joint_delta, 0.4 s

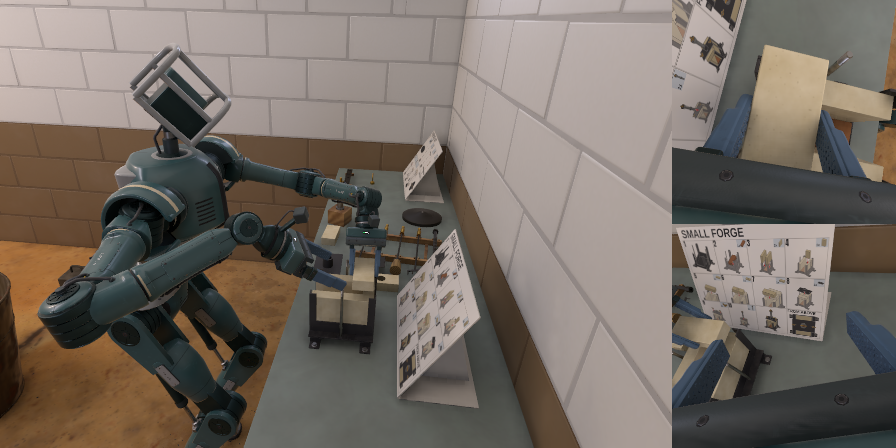R joints 76 83 -61 129 -109 52 32, 486 -274 348, 79 30 -54, 36 -93 0, 110. L joints 73 17 -68 71 -89 74 -42, 551 -29 191, 1 -57 -82, -100 -1 -1, 56. Torso joints 358. Base. Camera 563 -1035 826, -8 89 -44, 99 10 2

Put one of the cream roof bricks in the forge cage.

L495487499473507502477490 B500500500
